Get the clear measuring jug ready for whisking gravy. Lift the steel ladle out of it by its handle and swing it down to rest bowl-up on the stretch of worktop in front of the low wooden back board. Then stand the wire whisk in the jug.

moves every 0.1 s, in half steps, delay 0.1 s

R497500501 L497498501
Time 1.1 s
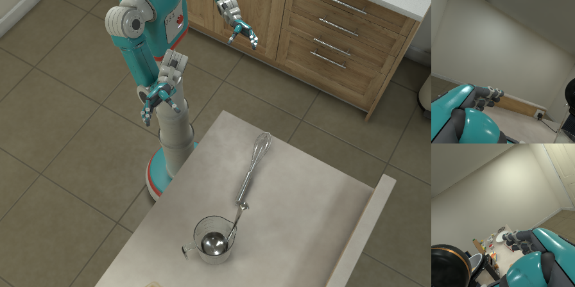C562 R465743396536502407407499464063t510492581i514569582m503570583r492570580l481569568e451791446 L517790490476512404404513526063t510508581i514431582m503430583r492430580l481431568e484782574

E498491
E493471
L497500501 E489451
E488447
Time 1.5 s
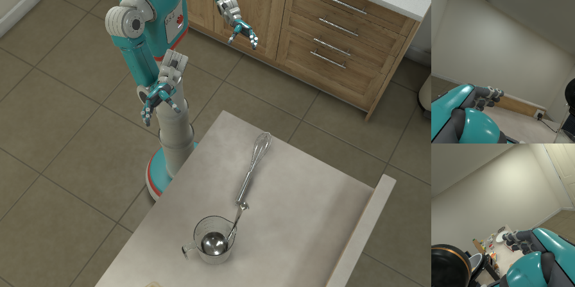C562 R465743396536502407407499463063t510492581i514569582m503570583r492570580l481569568e451791446 L517790490476512404404513526063t510508581i514431582m503430583r492430580l481431568e484782574

E492463
hold
hold
hold
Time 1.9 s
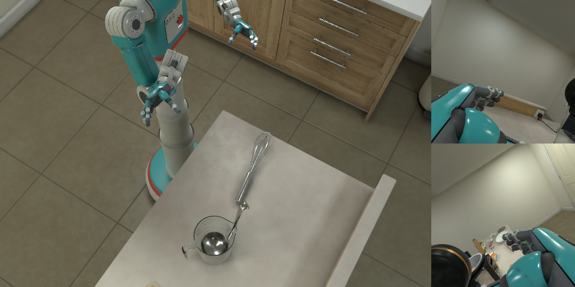C562 R465743396536502407407499464063t510492581i514569582m503570583r492570580l481569568e451791446 L517790490476512404404513526063t510508581i514431582m503430583r492430580l481431568e484782574

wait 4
Rr500499500
Ri501500500r500484500l501493503
Rm501500500r501464489l503474503
Ri502500500r501460472l505459489
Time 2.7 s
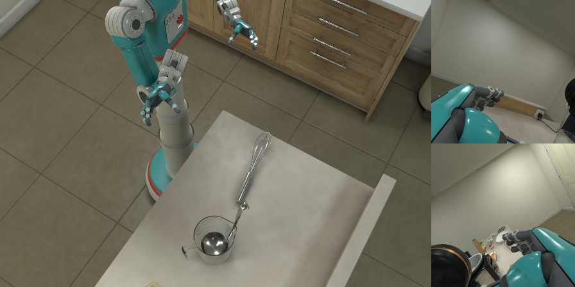C562 R465743396536502407407499464063t510492581i514569582m503570583r492566581l482567568e451791446 L517790490476512404404513526063t510508581i514431582m503430583r492430580l481431568e484782574

Rm501500500r501473467l503465472
Rm501500500r501490475l502483470
Rr500499488l500497481
Rr500500496l500500495
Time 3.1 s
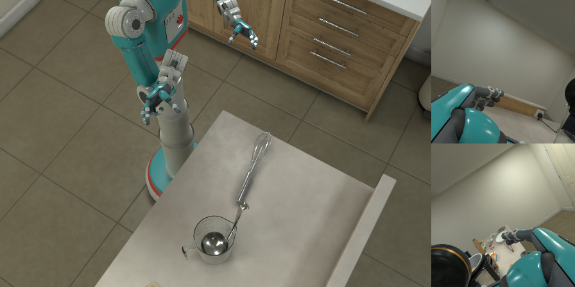C562 R465743396536502407407499464063t510492581i516569582m504570583r493527549l486525547e451791446 L517790490476512404404513526063t510508581i514431582m503430583r492430580l481431568e484782574

Rr500500497l501500497 L497500501
R497506501l500500499e517510516 L497506501e503508499
R497520501l500500499e532524531 L497518501e503520499
R497532501e538536534 L497532501e503534499
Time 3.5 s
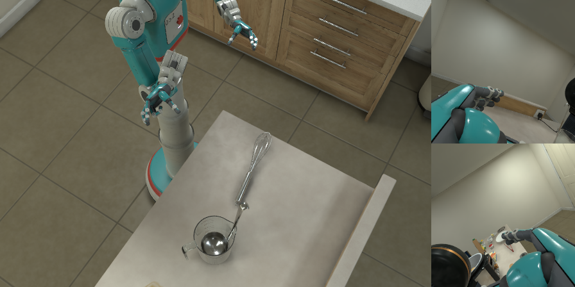C562 R465744396537502407407499463063t510492581i516569582m504570583r493526544l486526540e452791447 L517791490476512404404513526063t510508581i514431582m503430583r492430580l481431568e484783574

R497542501e533542534 L499544502e503542499
R497552501e526546540 L497554501e505544498
R497550501l500500499e521542531 L497550501e505542498
R497542501e519538521 L497542501e503542499
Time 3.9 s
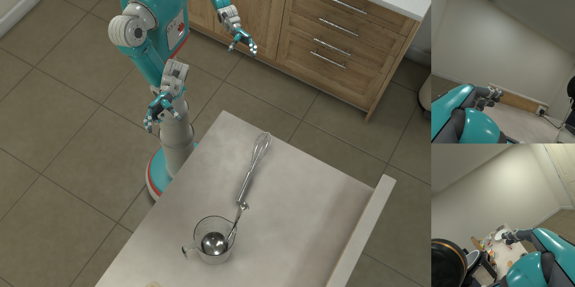C562 R465754396537502407407499463063t510492581i516569582m504570583r493526543l486525540e459800455 L517802490476512404404513526063t510508581i514431582m503430583r492430580l481431568e484791574

R496540500e519536517 L497538501e503540499
R496540500e519536517 L496540500e503540499
R496540500e517536516 L496540498e503542499
R497540501e518536514 L498538499e503540499
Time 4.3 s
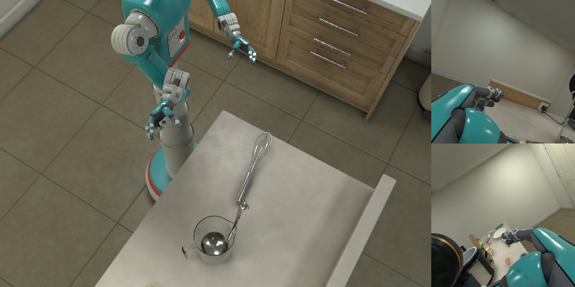C562 R465763396536502407407499463063t510492581i516569582m504570583r493526543l485525539e463808459 L517811490476512404404513526063t510508581i514431582m503430583r492430580l481431568e485799574

R498540499e518534514 L497538501e504540500
R496540498e518534514 L497540501e503540499
R496540500e518532514 L497540501e503540499
R496540500e520532515 L497538501e503540499
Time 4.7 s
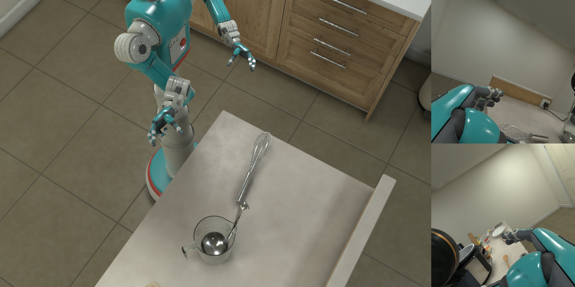C562 R465772396536502407407499464063t510492581i516569582m504570583r493526543l485525539e466816462 L517820490476512404404513526063t510508581i514431582m503430583r492430580l481431568e485808574

R497538501e524528515 L496536500e503542499
R497530501e528524510 L496530498e500542500
R497518501e528512510 L498520499e500532500
R496508498e520498513
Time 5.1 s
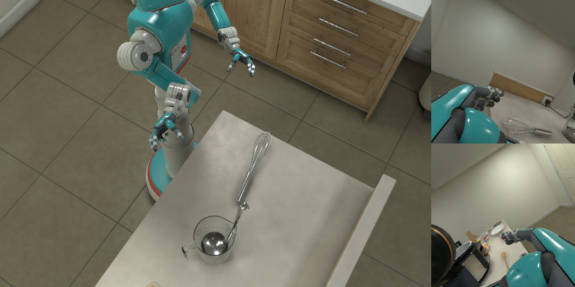C562 R465779396536502407407499463063t510492581i516569582m504570583r493526543l485525539e471822465 L517827490476512404404513526063t510508581i514431582m503430583r492430580l481431568e485817574

hold
hold
hold
hold
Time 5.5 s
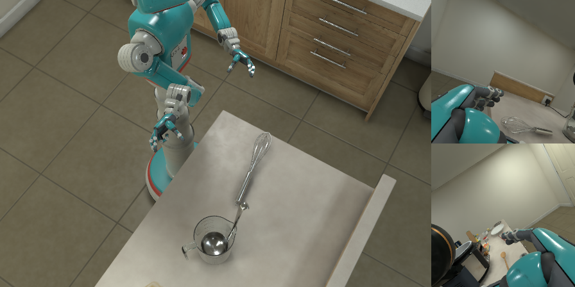C562 R465779396536502407407499464063t510492581i516569582m504570583r493526543l485525539e474822467 L517827490476512404404513526063t510508581i514431582m503430583r492430580l481431568e485818574

R504494486502494512500t500510501i500492501m500492500e490506474
R513486469502486525500t500513501i500487501m500488500e478510440
R520478448502478542500m500488500e458510406
R524470434501472557500t500506500i499498500m500498500e438500382
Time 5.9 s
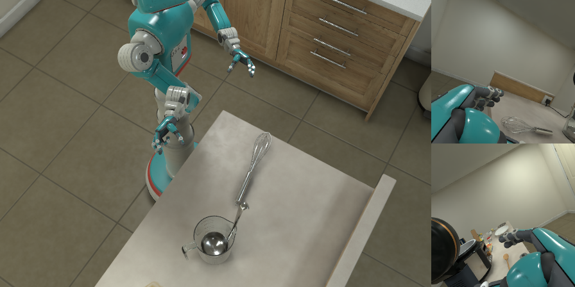C562 R467778393540506409409491459053t510500582i516562583m504563583r493526543l485525539e471823461 L517827490476512404404513526063t510508581i514431582m503430583r492430580l481431568e485818574

R520466433501468568500t501524496i499489499m500489498r500500499l501501499e421484375
R511466435500468572500t500510499i499496499m500495499r500501500l501500500e423468391
R503468442497466573500t502524494i499486498m500485497r500500499l501500499
R497470451494464574500t500487501i501505500m500504501r500500501l500500501
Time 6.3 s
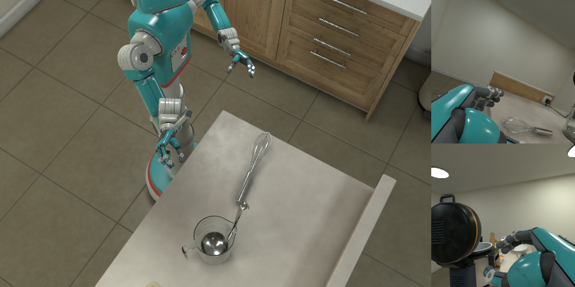C562 R471772379551530419433454441024t510518581i515552583m504553582r493526543l486526539e456820437 L517827490476512404404513526063t510508581i514431582m503430583r492430580l481431568e485818574

R493474465489464571500
R493480475486462568500t499482502
R497488488482460566500i500503500
R501494498479458565500
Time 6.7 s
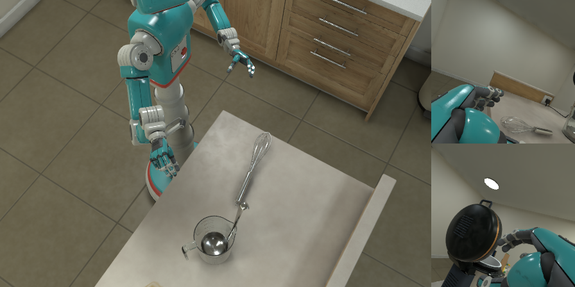C562 R471767370548554431490425435039t510507582i516556583m504556583r493526544l486526539e441811424 L517827490476512404404513526063t510508581i514431582m503430583r492430580l481431568e485818574

R509502508475456563500
R517510516472456560500
R523520523471454557500
R529528528469452556500
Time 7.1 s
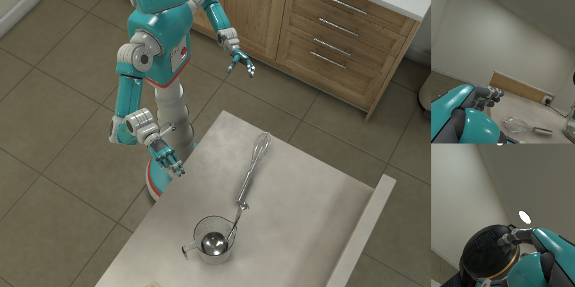C562 R473769371542562434544423455041t510505582i516556583m504556583r493527544l486526539e428805421 L517827489476512404404513526063t510508581i514431582m503430583r492430580l481431568e485818574

R539536532466450553500
R544546534463448550500
R551558533461448546500
R559568530456448542500
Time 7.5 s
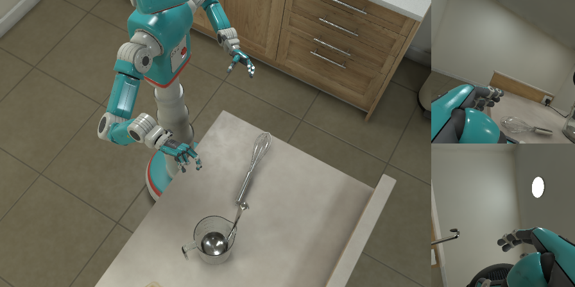C562 R482778377542562434581442496041t510505582i516556583m504556583r493527544l486526539e421802422 L517827489476512404404513526063t510508581i514431582m503430583r492430580l481431568e485818574

R567578520446454535500
R569584506437464530500e529526504
R565582486430478526500
R556572472425492522500
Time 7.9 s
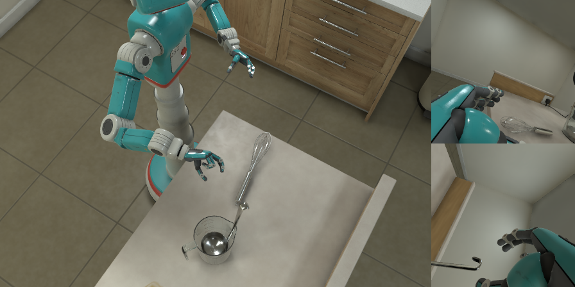C562 R496795379548545425587472540041t510505582i516556583m504556583r493527544l486526539e423805422 L517827489476512404404513526063t510508581i514431582m503430583r492430580l481431568e485818574

R538560468427502519500
R523546471434508517500
R514532478449508513500
R508520486467506510500
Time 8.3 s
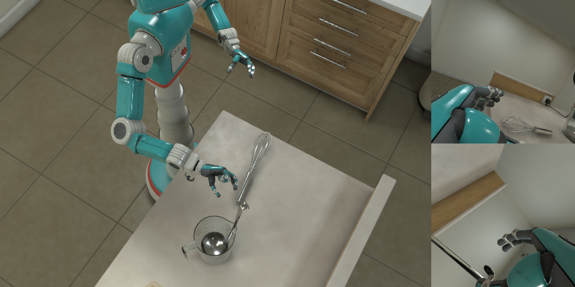C562 R504806371543509410590507543041t510505582i516556583m504556583r493527544l486526539e430810424 L517827490476512404404513526063t510508581i514431582m503430583r492430580l481431568e485818574

R502508494485502504500
R499500502495500502500
R497498503
hold
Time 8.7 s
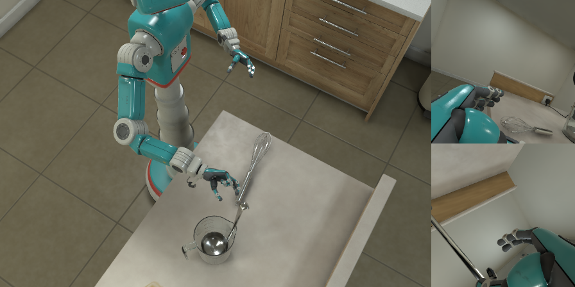C562 R505808370541501409590515541041t510505582i516556583m504556583r493527544l486526539e432811424 L517827490476512404404513526063t510508581i514431582m503430583r492430580l481431568e485818574

hold
hold
hold
R498496506
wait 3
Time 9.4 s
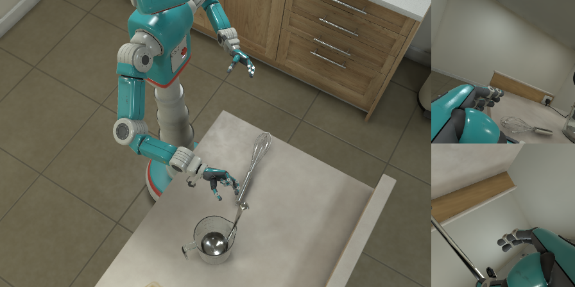C562 R505808370541501409590515541041t510505582i516556583m504556583r493527544l486526539e431811424 L517827490476512404404513526063t510508581i514431582m503430583r492430580l481431568e485818574

R510498487t500506500i500495500m500495500
R522498470
R526498459i500495500m500495500
R525498456t500504500i500495500m500495500
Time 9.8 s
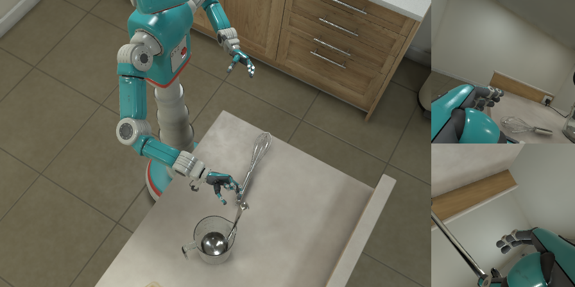C562 R508808365541501409590515541033t510510582i516552583m504552583r493527544l486526539e434808422 L517827490476512404404513526063t510508581i514431582m503430583r492430580l481431568e485818574

R519498460499502497500t500504500i500495500m500495500
R514498471t500504500i500495500m500495500
R507498488t500504500i500495500m500495500
Rt500504500i500495500m500495500
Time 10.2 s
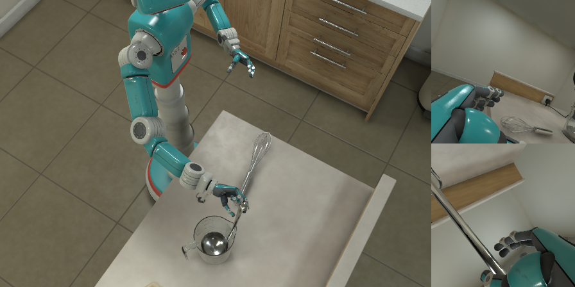C562 R512808357541500409591514540023t510514582i516546583m504547583r493527544l486526539e446804421 L517827489476512404404513526063t510508581i514431582m503430583r492430580l481431568e485818574

Rt500504500i500495500m500495500
Rt500504500i500495500m500495500
Rt500504500i500495500m500495500
Rt500504500i500495500m500495500
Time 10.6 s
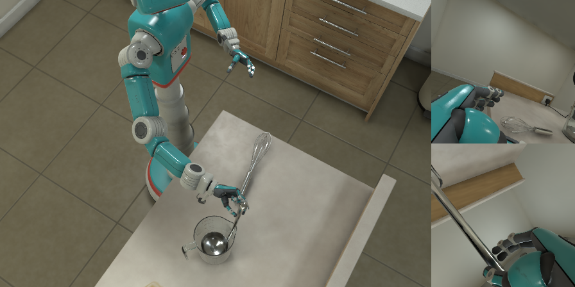C562 R512808357541500409591514540014t510518582i516541583m504541583r493527544l486526539e447804421 L517827490476512404404513526063t510508581i514431582m503430583r492430580l481431568e485818575

Rt500504500i500494500m500495500
Rt500505500i500494500m500494500
Rt500505500m500495500
Rt500505500i500497499
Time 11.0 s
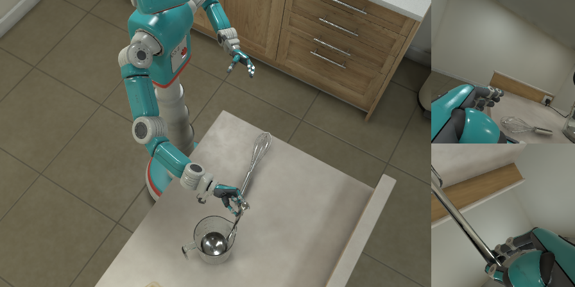C562 R512808357541500409591514540003t510522582i516535583m504535583r493527544l486526539e447804421 L517827490476512404404513526063t510508581i514431582m503430583r492430580l481431568e485818574

Rt500508497i499495498m500497497
Rt501516493i498492497m499493495r500500498l500500498
Rt502522488i496489495m499490493
Rt502521490l501500498
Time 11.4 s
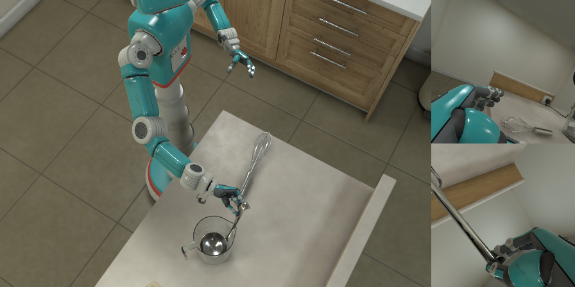C562 R512808357541500409591514540000t510524582i517533583m504534582r493527543l486526539e447804421 L517827489476512404404513526063t510508581i514431582m503430583r492430580l481431568e485818574

R498496506t502521490i495488495r500500498l501500498
Rm500490495
Rr500500498
hold
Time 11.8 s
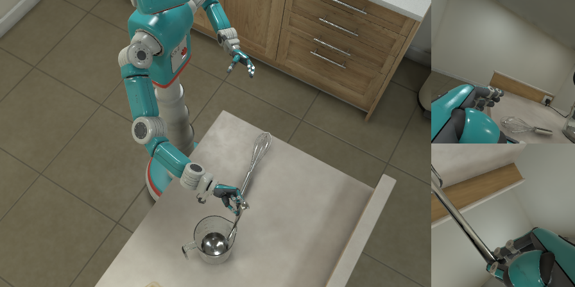C562 R512808357541500409590514540000t510524582i515532583m503533582r493526541l486526536e447804421 L517827489476512404404513526063t510508581i514431582m503430583r492430580l481431568e485818574

R491492501502498496500t503522489r500500498l500500498
R476484494505498489500
R461472490508500482500
R452462486509500478500
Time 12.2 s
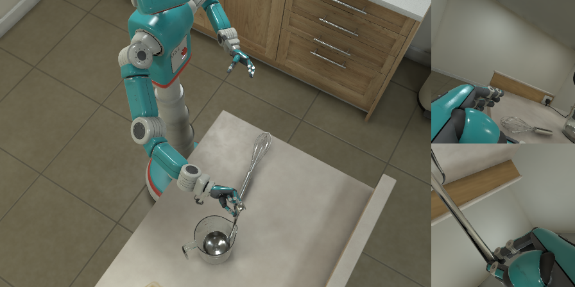C562 R509806356541500409591508541000t510524582i515533583m504532583r494526539l486526535e446804421 L517827489476512404404513526063t510508581i514431582m503430583r492430580l481431568e485818574

R455446487509500478500
R465424489508500482500
R478402495505500489500
R488384502
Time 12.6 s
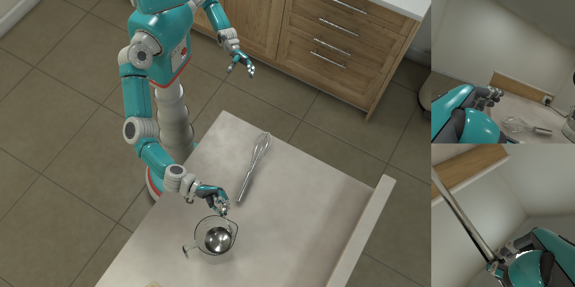C562 R501793352542500409591492541000t511524582i515533583m504532583r494526538l486526534e441802419 L517827489476512404404513526063t510508581i514431582m503430583r492430580l481431568e485818575

R496378505499500497500
R498384504
R498404504
R499432506
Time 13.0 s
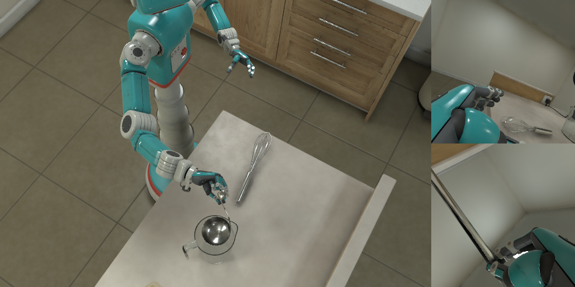C562 R500768352541500409591491541000t511524582i515533583m504532583r494526538l486526534e441790416 L517827489476512404404513526063t510508581i514431582m503430583r492430580l481431568e485818575

R499460506
R498482506500500500500
R498494506
Rt501522490r500501499l500501500
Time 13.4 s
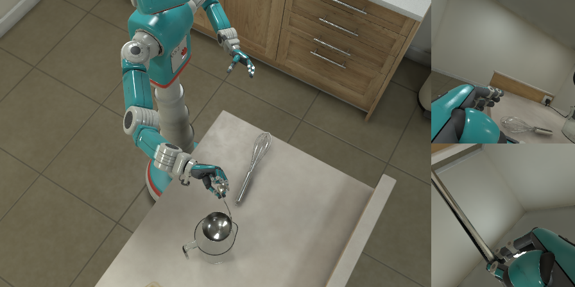C562 R500761352542500409591491541000t511524582i515533583m504532583r494526538l486526534e444784416 L517827489476512404404513526063t510508581i514431582m503430583r492430580l481431568e485818574

hold
hold
hold
Re519506502
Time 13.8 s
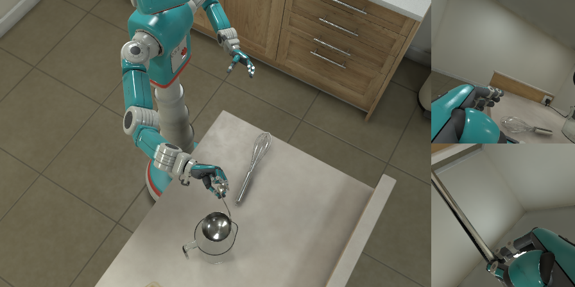C562 R500761352542500409591491541000t510524582i515533583m504532583r494527538l486527534e444784416 L517827489476512404404513526063t510508581i514431582m503430583r492430580l481431568e485818574

Re524510504
Re524508504
hold
Re516502503
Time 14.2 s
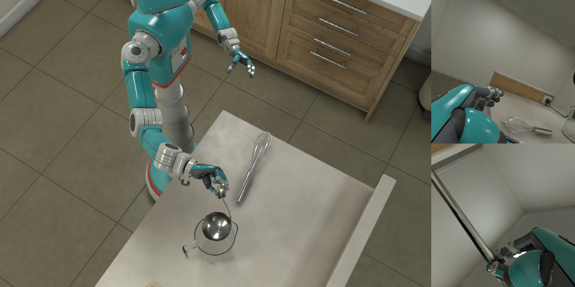C562 R500761352542500409590491542000t510524582i515533583m504532583r494527538l486527534e447785417 L517827489476512404404513526063t510508581i514431582m503430583r492430580l481431568e485818574

hold
hold
hold
R482498516500502500500
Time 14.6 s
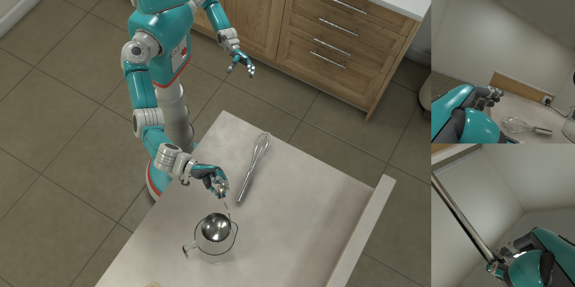C562 R500761352542500409591491541000t510524582i515533583m504532583r494527538l486527534e448786417 L517827489476512404404513526063t510508581i514431582m503430583r492430580l481431568e485818574

R462498532499504502500
R439500550498506504500
R424504565498506504500
R421516573496508505500e408550517
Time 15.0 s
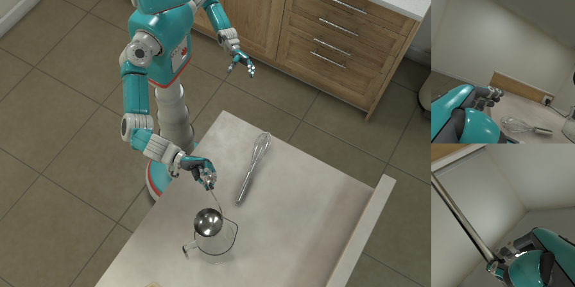C562 R491762359538500408592492538000t510524582i515533583m504532583r494527538l486527534e439793417 L517827489476512404404513526063t510508581i514431582m503430583r492430580l481431568e485818575

R425530572495508507500e425556527
R448564556497508507500e453572539
R472598536497510507500e477584549
R486614522497510507500e488586558
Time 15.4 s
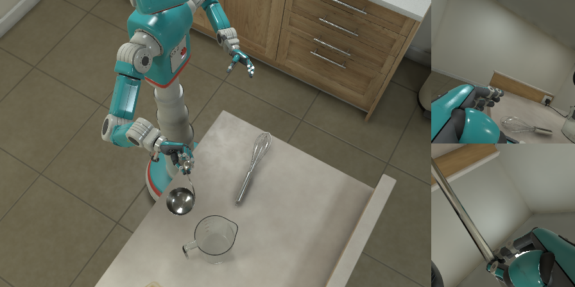C562 R478772372533500406594498533000t510524582i515533583m504532583r494527538l486527534e423805422 L517827490476512404404513526063t510508581i514431582m503430583r492430580l481431568e485818574

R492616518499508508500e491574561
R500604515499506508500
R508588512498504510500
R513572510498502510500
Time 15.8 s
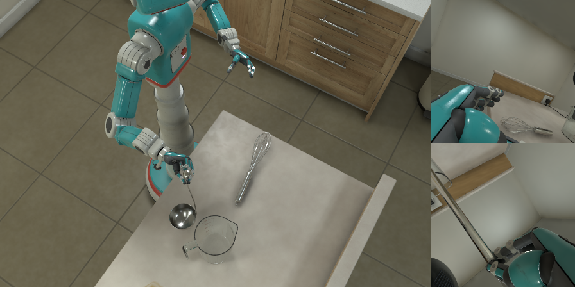C562 R477793375528500404596503528000t510524582i515533583m504532583r494527538l486527534e421821435 L517827489476512404404513526063t510508581i514431582m503430583r492430580l481431568e485818574

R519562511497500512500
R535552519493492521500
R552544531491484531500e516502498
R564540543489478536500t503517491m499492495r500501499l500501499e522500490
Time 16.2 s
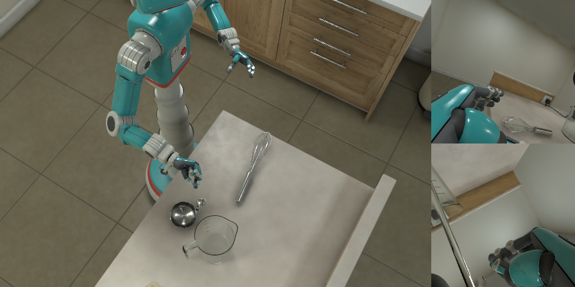C562 R482808377529500404595514529000t510529581i515531582m504530581r494527538l486527534e421824439 L517827490476512404404513526063t510508581i514431582m503430583r492430580l481431568e485818574

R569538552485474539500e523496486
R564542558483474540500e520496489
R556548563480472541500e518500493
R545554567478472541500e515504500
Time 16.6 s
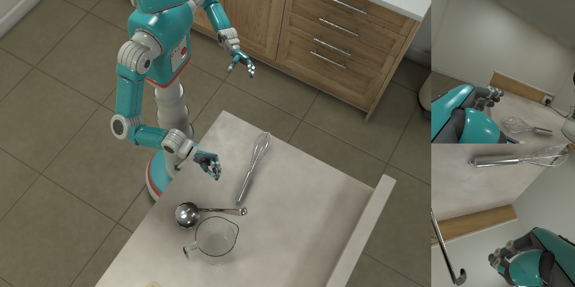C562 R497817387545501411580543541000t510530581i515531582m504530582r494528537l486528533e425824437 L517827490476512404404513526063t510508581i514431582m503430583r492430580l481431568e485818574

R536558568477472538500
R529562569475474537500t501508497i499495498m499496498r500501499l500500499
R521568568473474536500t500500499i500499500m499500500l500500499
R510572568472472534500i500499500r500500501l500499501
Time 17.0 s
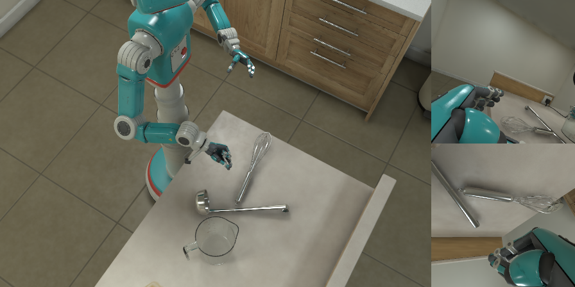C562 R506829402562503421554571545000t510530581i515531582m504530582r494528537l486528533e428825438 L517827490476512404404513526063t510508581i514431582m503430583r492430580l481431568e485818574

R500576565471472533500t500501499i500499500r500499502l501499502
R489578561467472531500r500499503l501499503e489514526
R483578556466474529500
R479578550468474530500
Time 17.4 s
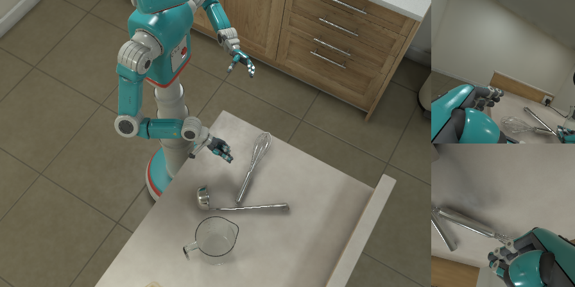C562 R507846416576504435526590535000t510528581i516531582m503530582r494528538l486527535e426828442 L517827490476512404404513526063t510508581i514431582m503430583r492430580l481431568e485818574

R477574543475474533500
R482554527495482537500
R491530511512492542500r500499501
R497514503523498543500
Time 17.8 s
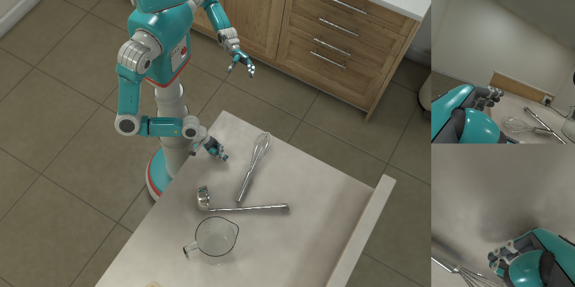C562 R503862425584518448494597524000t510528581i516531582m503530582r494528539l486527536e425829444 L517827490476512404404513526063t510508581i514431582m503430583r492430580l481431568e485818574

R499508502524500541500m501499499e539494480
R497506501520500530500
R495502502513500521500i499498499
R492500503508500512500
